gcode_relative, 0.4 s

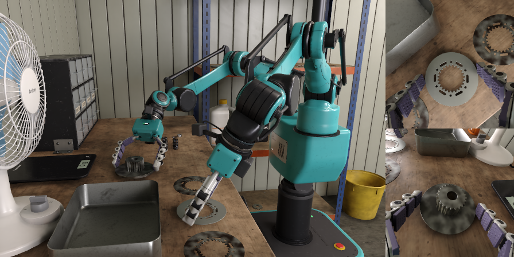R 720 461 16, 28 80 -53, 94 -33 0, 106. L 578 692 13, 40 -21 -89, -47 -88 0, 103. Camera 663 1263 344, -12 -96 -27, -99 13 -1

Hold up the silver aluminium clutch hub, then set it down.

T1 G91 G1 X-22.9 Y-1.3 Z56.2 A0.0 B0.0 C0.0 S94.0
T2 G91 G1 X26.0 Y-23.2 Z61.2 A0.0 B0.0 C0.0 S93.3
